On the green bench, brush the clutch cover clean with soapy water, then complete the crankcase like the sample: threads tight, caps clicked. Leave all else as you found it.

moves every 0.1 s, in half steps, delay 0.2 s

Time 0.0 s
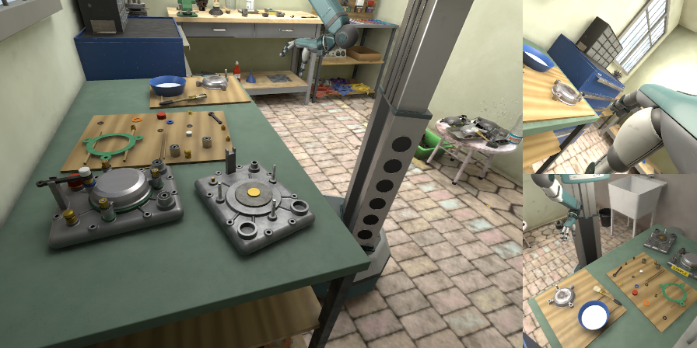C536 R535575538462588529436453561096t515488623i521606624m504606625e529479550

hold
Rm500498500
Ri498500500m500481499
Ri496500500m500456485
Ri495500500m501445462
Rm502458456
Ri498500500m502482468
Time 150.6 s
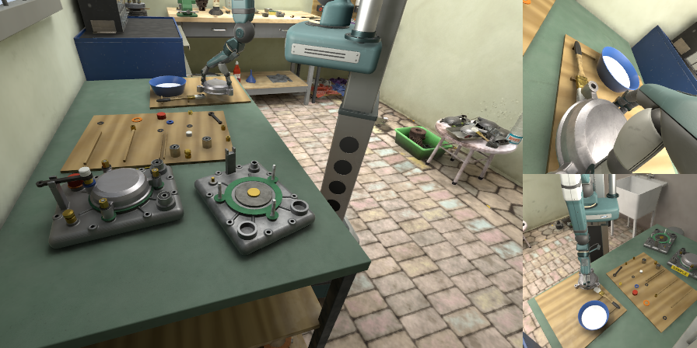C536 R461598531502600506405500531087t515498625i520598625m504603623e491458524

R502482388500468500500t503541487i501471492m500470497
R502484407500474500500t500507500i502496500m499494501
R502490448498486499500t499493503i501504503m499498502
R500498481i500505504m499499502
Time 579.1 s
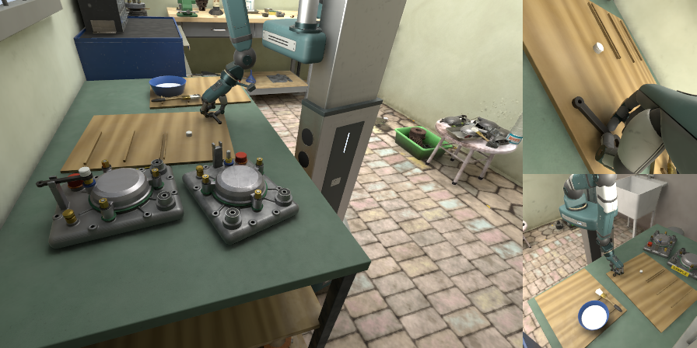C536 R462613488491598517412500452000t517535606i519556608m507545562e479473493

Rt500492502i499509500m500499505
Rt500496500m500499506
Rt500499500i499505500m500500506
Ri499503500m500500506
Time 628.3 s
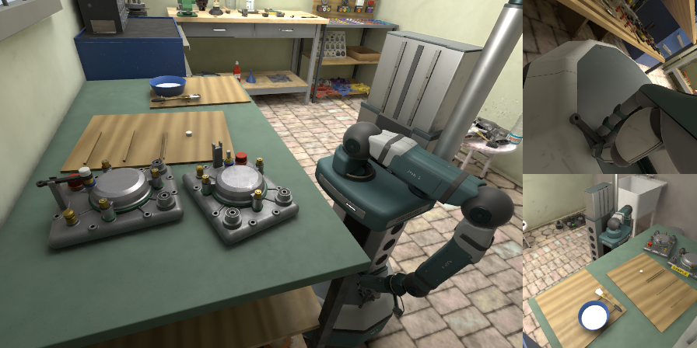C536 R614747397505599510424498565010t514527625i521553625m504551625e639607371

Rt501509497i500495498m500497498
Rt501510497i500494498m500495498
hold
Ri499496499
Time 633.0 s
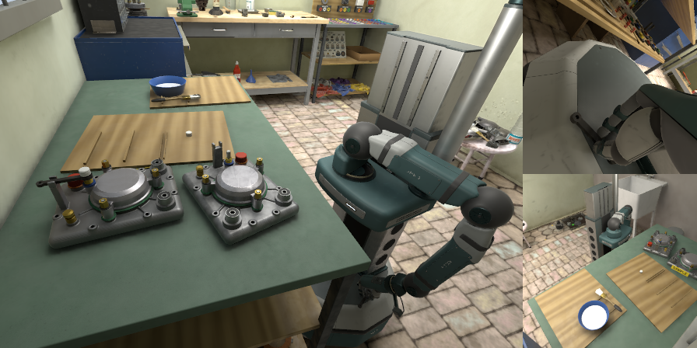C536 R613747397505599510424497565004t515531625i521551625m504549625e639607371

R500484500t501504499i500497499m500501500
R500486500t501505499
R500492500t501506498i500496498m500500499
Rt501507498i500495498m500499499
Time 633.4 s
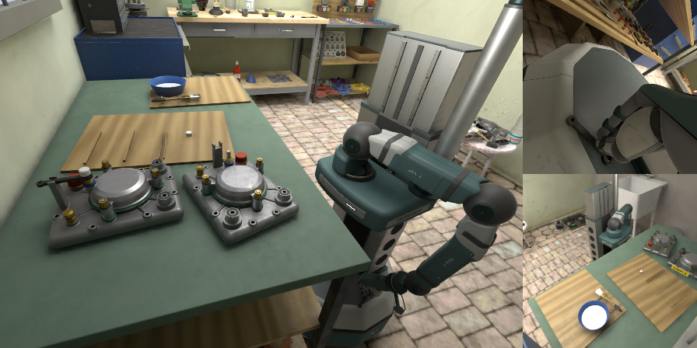C536 R613744397505599510424497565000t515538623i520549625m504547624e639605371

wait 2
Rt500504499i499498499m500499499
Rt500493502i501513503m501494492
Rt500477504i498535504m501489475
Rt499465503i497543502m501493460
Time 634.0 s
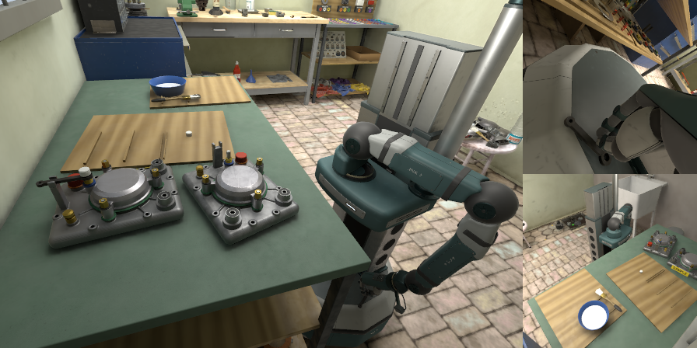C536 R613743397505599510424497565000t515539623i521549625m504548624e639604371

Rt500461500i495539498m500501462
Rt501471498i495527495m501507476
Rt501483497
Rt500490498m501502497
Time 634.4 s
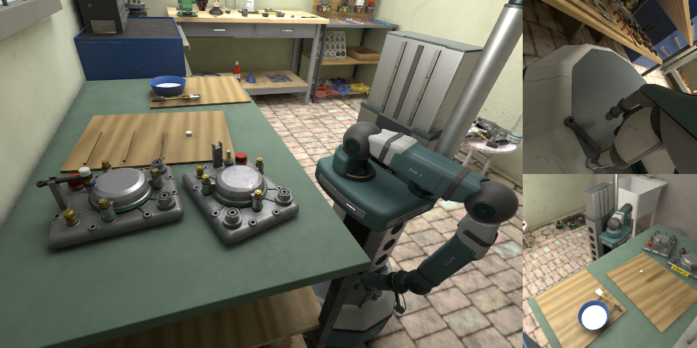C536 R613743397505599510424497565043t515507627i518591628m505539584e639604371

hold
Rt500506501i500495501
R503500499498500499500t500513501i500487501
R504500499498498499500t500514501
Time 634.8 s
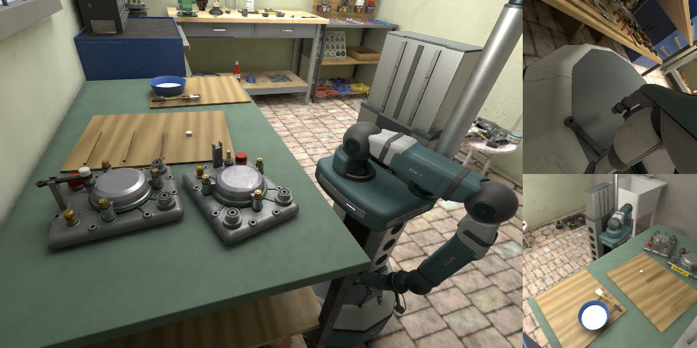C536 R613743397505599510424497565071t515488623i515604624m506544574e639604371

R507498498496498499500i500493498
R507498498497498497500i500492489
R505500498t500501497i501488482
Rt500505493i501489484
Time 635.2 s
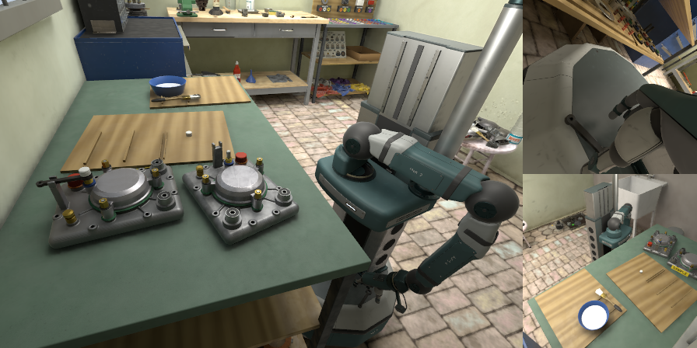C536 R614743397506599509424498564049t515503626i515590625m506544574e640603372

Rt501511485i501491491
Rt500510484i501490498
Rt500510488i501489500
Rt500510494i500495500
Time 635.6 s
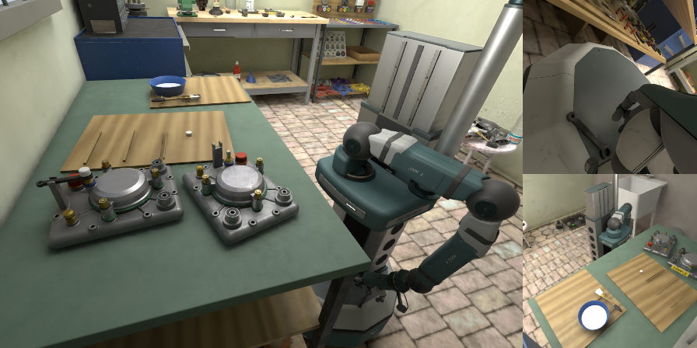C536 R615743396506599508423500564035t516510618i516576608m506544574e640603372

Rt501510498i500496500
Rt500505500
Rt500504499i501492497m500500498
Rt500502500i500499500m499500500
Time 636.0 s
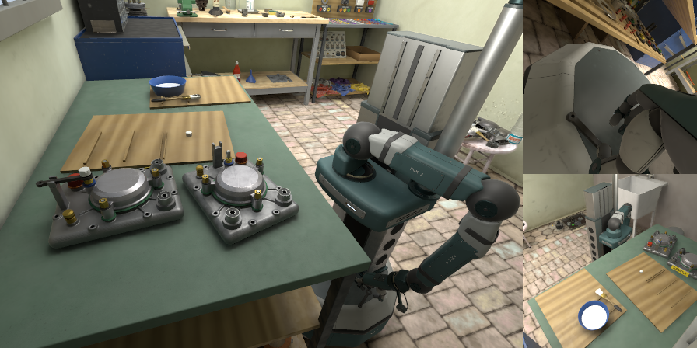C536 R615743396506599508423500564018t516523606i517567608m506544574e640603372

Rt501503500m500500501
Ri500502501
Rt501506497i501493497m500500499
Rt500501500i500500501m500501500
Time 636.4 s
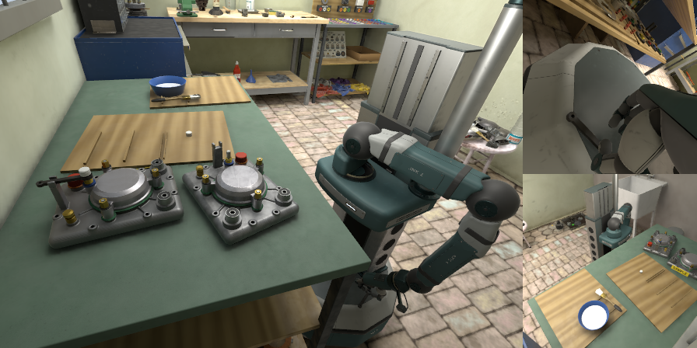C536 R615743396506599508423500564012t517527606i518564607m506543574e640603372

Ri499502501m500500501
Rm500500501
Ri500502500
hold
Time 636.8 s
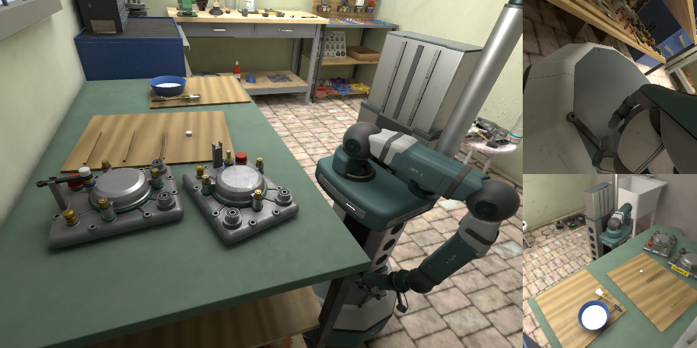C536 R615743396506599508423500564009t517530606i518563608m506544574e640603372

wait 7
R499510502
R501522503501500503500
R501530503
R501532503
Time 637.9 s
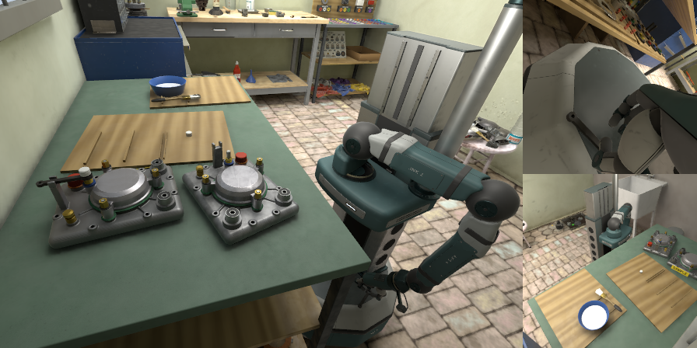C536 R615744397506599508423500564010t517529606i518565608m506544575e640603372

R500526500
R500516500
R500508500
hold
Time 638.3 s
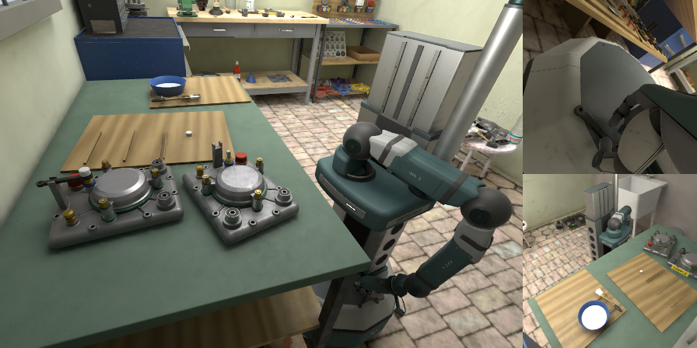C536 R615750397505599509423498564010t517529606i518565608m506544575e641610373

hold
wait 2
Rt500505500i500495500
hold
Ri500495500
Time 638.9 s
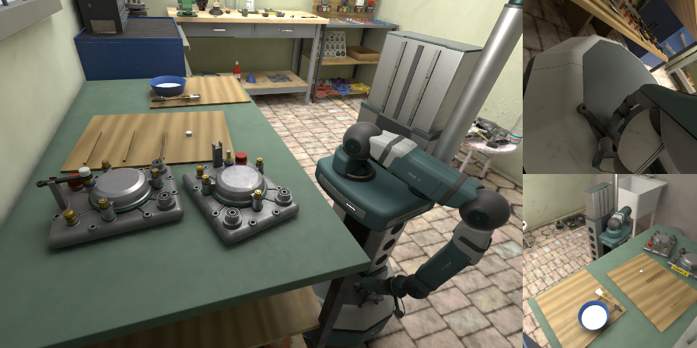C536 R615751397505599509423499564010t517529606i518565608m506544575e641611373

Ri501495500
Ri501495500
Rt501497500i501495500
Rt500496500i500495500
